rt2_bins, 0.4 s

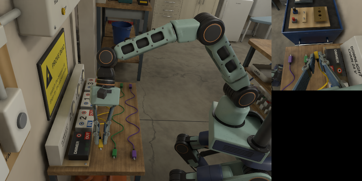R 509 390 85, -13 48 -87, 86 49 14, 15. Base. Camera 298 853 645, 18 -80 -57, -95 -29 10

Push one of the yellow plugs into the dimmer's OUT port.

0 133 121 141 87 94 154 255 128 128 128
